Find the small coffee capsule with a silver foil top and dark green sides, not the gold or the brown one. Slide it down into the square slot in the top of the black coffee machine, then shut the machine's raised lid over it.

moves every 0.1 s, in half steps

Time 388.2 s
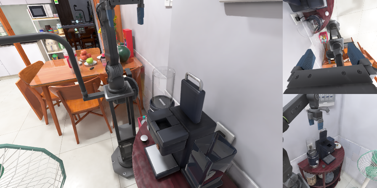C535 R485519381500600500406500467094

R500500500500500500460
R498510499500496500460
R494526500499492497460
R490552498497484497500
R487578495497474497460
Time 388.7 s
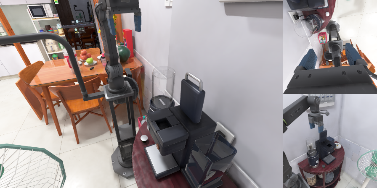C535 R483528380502600499409501459079

R488596493496468494467
R489604491496466494500
R492606488496466494500
R495608487496466494500
R497608486494464493500
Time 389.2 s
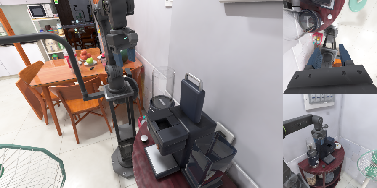C535 R481556377508600497427504432050

R498608484494464493500
R500608485496466494500
R502608484496466494500
R507608483496464494500
R507608483494464493500
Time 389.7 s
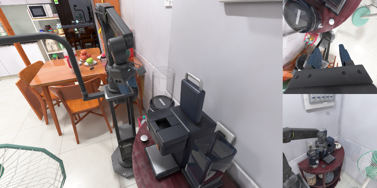C535 R482586373515599497454505412050

R509608484494464493500
R511606483496466494500
R514606482496466494500
R514606482494464493500
R516606483494464493500
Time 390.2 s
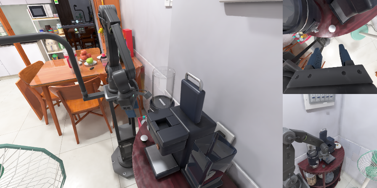C535 R485615368522598499485503401050

R520606482496464494500
R524604484496470494500
R525598486495476496500
R522582489497486497500
R518562492
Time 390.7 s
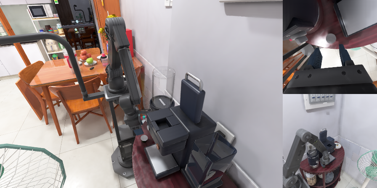C535 R491641365526597502507500400050

R513540495500498500500
R510524497
R507514499
R504510500
hold
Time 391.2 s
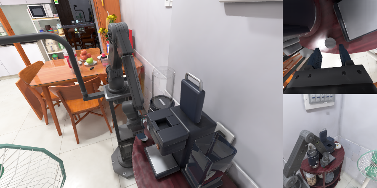C535 R493646364526597502507500400050

hold
R503502499
R506514500
R509530499
R511538500
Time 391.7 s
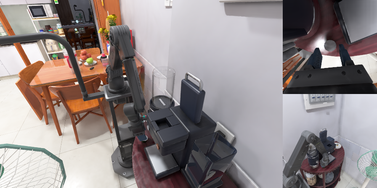C535 R494651364526597502507500400050

R513542501
R511538500
R508530501
R504516500
hold
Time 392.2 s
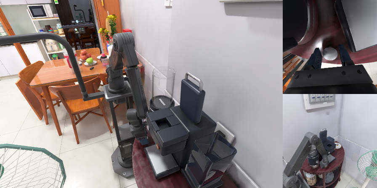C535 R497658364526597502507500400050

hold
R500500500500500500483
hold
hold
hold
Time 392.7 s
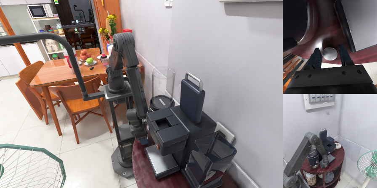C535 R497658364526597502507500400047

hold
hold
hold
hold
R494486500
R487468499500502500500
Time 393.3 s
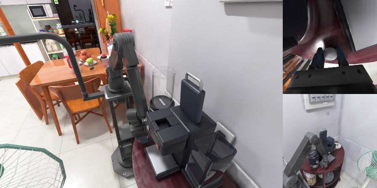C535 R496657364526597502507500400035

R480444496500504500500
R475424492500506500500
R472408489500516500500
R474402485500528500500
R477400482500534500500
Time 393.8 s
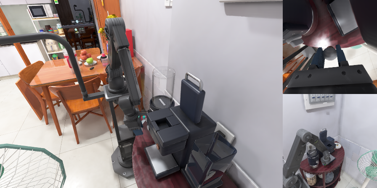C535 R490636362526597499495500400035

R480400479500534500500
R484400476500534500500
R490400472500534500500
R500400468502534501500
R512402466502534501500
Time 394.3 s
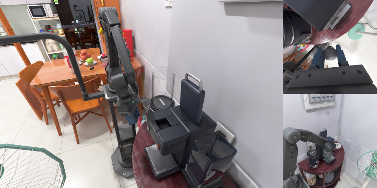C535 R486609355524597491464500407035

R526408463500534500500
R541416458500532500500
R558432453500534500500
R574450452500534500500
R580472457500532500500
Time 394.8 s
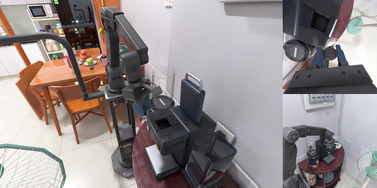C535 R499588343519597484436500423035

R578488463499528497500
R563500472499518497500
R547504480500510500500
R531504489
R518502492
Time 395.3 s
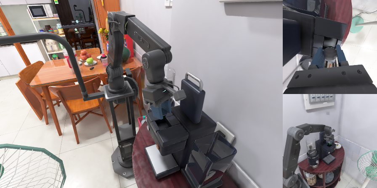C535 R514587337517597481425500433035

R510502496
R507502499
hold
hold
hold
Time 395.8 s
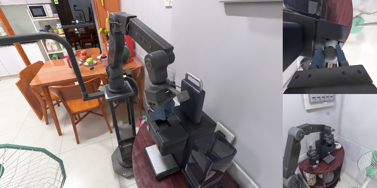C535 R516588336517597481426500433035

R498514499
R498526499
R498532499
R500530500
R500528500
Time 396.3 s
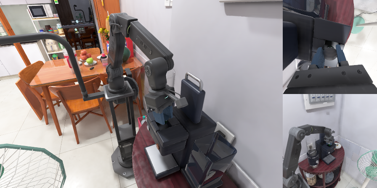C535 R516594336517597481426500433035

R500524500500500500511
R500514500
hold
hold
hold
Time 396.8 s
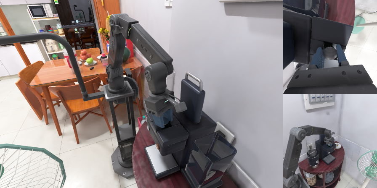C535 R516597336517597481426500433041

hold
hold
hold
R500484500
R502462501500502500500
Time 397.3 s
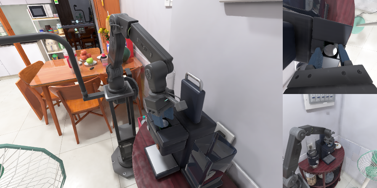C535 R516595336517597481425500433046

R506434502504506500500
R511412505510512497500
R517398507516518498500
R520394508520522499500
R528394511522524498500
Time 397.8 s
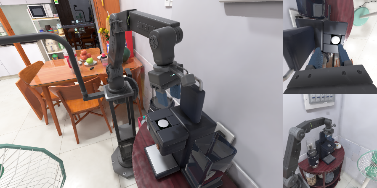C535 R520569338516598490416508446046

R533398514522524498500
R545412516522524500500
R555426518520522499500
R558460522516518498500
R554500520512512498500
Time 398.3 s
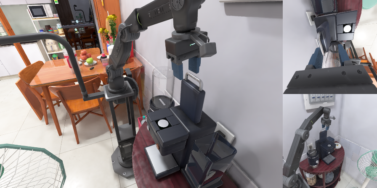C535 R532551343516599504408517465046

R540530512507506499500
R517542505
R493534497501500498500
R473518491502500494500
R457512484505500489500
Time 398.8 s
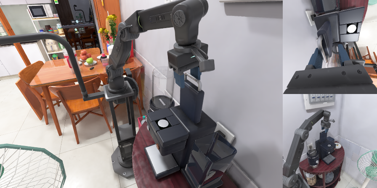C535 R533558343520598507408521467046

R445514482505500483500
R436524478507500477500
R428532475508500475500
R428540475509500473500
R434548477509500473500
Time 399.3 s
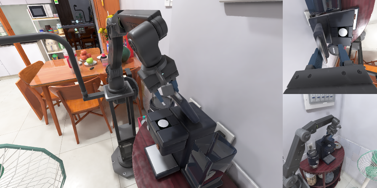C535 R515567337541590514415543470046

R440556478511500474500
R446564480511500474500
R453570483508500475500
R460574486508500475500
R470574490508500475500
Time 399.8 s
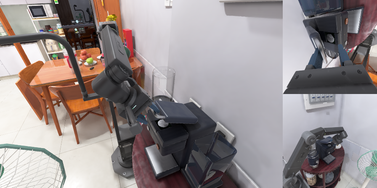C535 R502585332561576522428565474046

R477570493507502477500
R486558497508500481500
R493546497505500487500
R496534498504500491500
R498526499503500493500
